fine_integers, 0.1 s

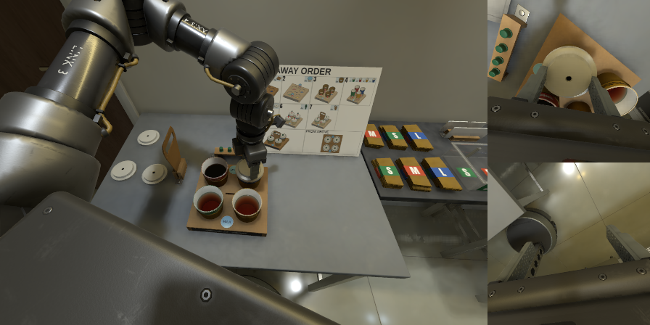R 339 -506 1059, 0 0 -100, 0 -100 0, 110. L 443 146 912, 0 0 -100, -77 -64 0, 64. Base. Head 23 53. Camera 120 29 1378, 56 24 -80, 39 -92 0
33924,-50552,105942,-31411,1,18,11000,44280,14618,91200,28461,-13292,-35,6363,0,0,0,3988,9192

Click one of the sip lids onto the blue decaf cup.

33856,-50552,106003,-31413,1,-1,11000,44296,14594,91290,28466,-13296,-28,6034,21,0,1,3982,9192
